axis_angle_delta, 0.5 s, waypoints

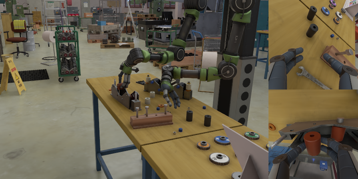R 643 -150 105, 26 -14 -96, -9 98 -17, 34, tips 0 -26 145, 12 26 146, -12 24 146. L 453 191 64, -2 69 -72, 83 41 37, 53, tips 0 36 145, 12 -35 147, -12 -35 146. Base. Camera 1155 1409 595, -34 -89 -30, -93 36 0

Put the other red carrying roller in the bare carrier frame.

right position: 0.0 -0.1 -0.6; rotation: -0.15 -0.80 0.58 1.6; gripper: 1.9; thumb: 0.0 1.9 -0.6; index: 0.0 -1.8 -0.6; middle: 0.0 -1.5 -0.5
left position: -2.9 6.4 -1.2; rotation: 0.46 0.86 0.20 37.6; gripper: 5.4; thumb: 0.0 0.1 0.0; index: 0.0 0.0 0.0; middle: 0.0 0.0 0.0
base: 0.0 0.0 0.0
